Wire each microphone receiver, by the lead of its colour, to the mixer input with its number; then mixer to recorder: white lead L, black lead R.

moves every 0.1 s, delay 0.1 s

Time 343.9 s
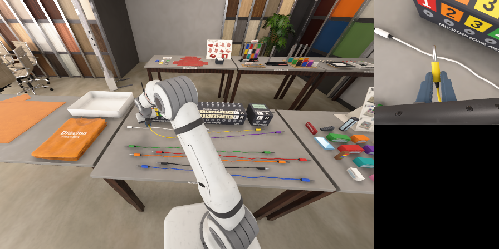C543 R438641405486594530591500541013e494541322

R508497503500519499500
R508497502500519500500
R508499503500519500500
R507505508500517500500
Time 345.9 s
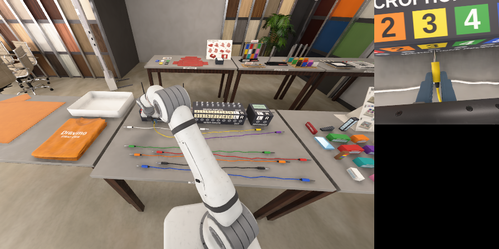C543 R444648420502595533600500494013e490552332

R501500516
R501499517
R501499515
R501499512
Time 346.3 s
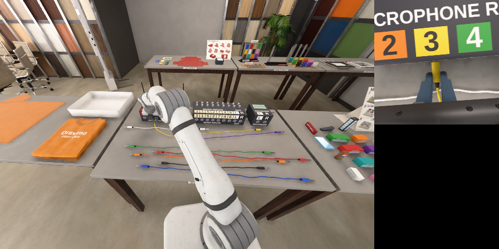C543 R444648426502595532600500494013e489556336

hold
hold
R501499505
R500499499
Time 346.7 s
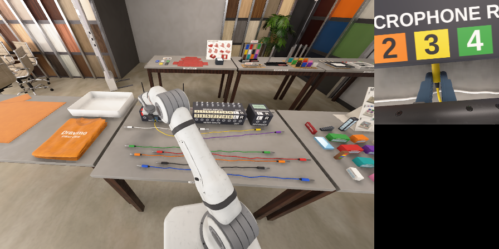C543 R444648426502595530600499494013e489557337

R500499498
R500499497501500500511
hold
hold
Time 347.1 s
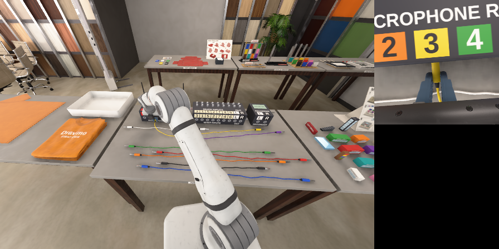C543 R444648425502595533600500494013e490555335

hold
hold
R500500500
hold
